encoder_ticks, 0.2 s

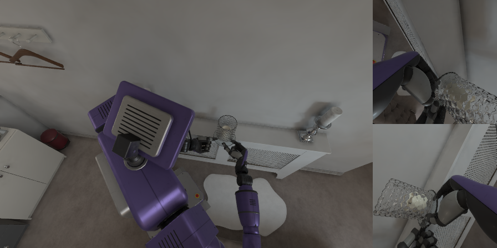R joints 27 41 -57 105 57 -17 89, 673 -16 29, -4 99 -15, 92 -2 -39, 41, tips 30 34 218, 26 127 219, 11 77 130, -17 70 115, -38 69 104. L joints 9 24 -57 126 -19 -79 -154, 616 79 11, 90 -42 -12, -5 -36 93, 0, tips 37 -77 140, 30 -85 218, 11 -76 130, -17 -70 116, -39 -68 105. Torso joints 583. Camera 97 -344 1336, 26 45 -85, 82 -57 -5
2352,2509,1405,3244,2699,1851,3057,41,30,34,218,26,127,219,11,77,130,-17,70,115,-38,69,104,2155,2317,1402,3486,1832,1145,295,0,37,-77,140,30,-85,218,11,-76,130,-17,-70,116,-39,-68,105,583

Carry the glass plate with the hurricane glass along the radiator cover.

2368,2524,1387,3235,2719,1881,3030,26,20,36,217,29,123,219,11,77,130,-17,70,115,-37,69,104,2167,2302,1400,3478,1831,1138,291,0,37,-78,141,34,-62,209,11,-76,130,-17,-70,116,-38,-68,104,583
